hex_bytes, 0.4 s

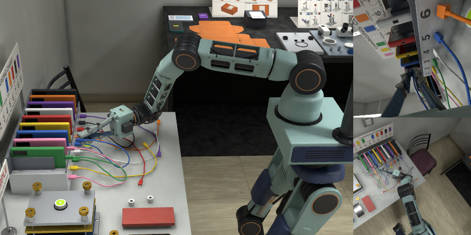R -272 917 1330, -75 -1 -67, -2 100 1, 12. Base. Camera 1041, 2 53 85, 100 -4 0

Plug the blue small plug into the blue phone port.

87B80A88880D7E4826FFF800800800
